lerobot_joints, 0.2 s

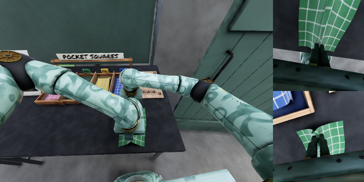R joints 80 15 -81 92 108 -116 122, 480 -29 860, 2 -1 -100, -16 -99 1, 8. L joints 106 6 -113 120 107 -80 127, 315 -5 860, 0 0 -100, -17 -99 0, 2. Torso joints 280. Base. Head -8 47. Camera 169 -11 1314, 68 -9 -73, -14 -99 0
{"right_j1.pos": 79.7, "right_j2.pos": 15.4, "right_j3.pos": -80.8, "right_j4.pos": 92.4, "right_j5.pos": 108.0, "right_j6.pos": -116.1, "right_j7.pos": 122.3, "right_grip.pos": 7, "left_j1.pos": 106.3, "left_j2.pos": 6.3, "left_j3.pos": -113.1, "left_j4.pos": 120.2, "left_j5.pos": 106.6, "left_j6.pos": -79.5, "left_j7.pos": 126.6, "left_grip.pos": 2, "t1.pos": 279.7, "forward.pos": 0.0, "left.pos": 0.0, "turn_left.pos": 0.0, "pan.pos": -8.0, "tilt.pos": 47.0}

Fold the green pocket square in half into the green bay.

{"right_j1.pos": 82.6, "right_j2.pos": 15.6, "right_j3.pos": -80.9, "right_j4.pos": 93.2, "right_j5.pos": 111.7, "right_j6.pos": -117.4, "right_j7.pos": 123.9, "right_grip.pos": 4, "left_j1.pos": 109.1, "left_j2.pos": 6.8, "left_j3.pos": -111.5, "left_j4.pos": 121.0, "left_j5.pos": 110.3, "left_j6.pos": -80.1, "left_j7.pos": 126.1, "left_grip.pos": 0, "t1.pos": 279.7, "forward.pos": 0.0, "left.pos": -0.1, "turn_left.pos": 0.0, "pan.pos": -8.1, "tilt.pos": 46.9}
